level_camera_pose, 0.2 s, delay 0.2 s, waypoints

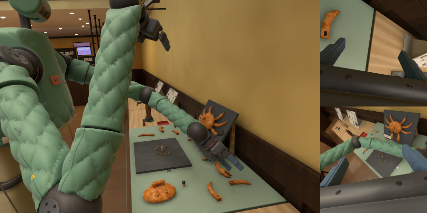R -24 -51 743, 27 45 85, 84 32 -43, 110. L 285 471 755, 66 67 -34, 9 -52 -85, 110. Camera 1469, -1 24 97, 100 6 0
R494487436527545585584532457110 L571618439566567466509448415110

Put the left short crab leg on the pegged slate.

L572626446562577487512474404110
